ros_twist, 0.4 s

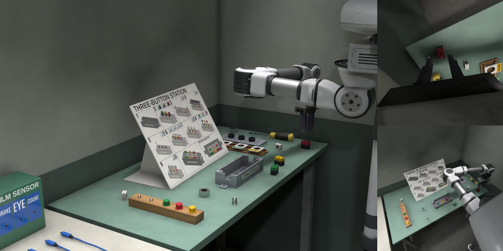R 519 -351 83, 0 1 -100, 17 98 1, 38. Camera -208 1552 675, 54 -80 -28, -83 -56 -1

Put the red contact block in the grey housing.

twist: {linear: {x: 0.000, y: -0.001, z: -0.043}, angular: {x: 0.00, y: 0.00, z: 0.00}}
gripper: {position: 0.038}
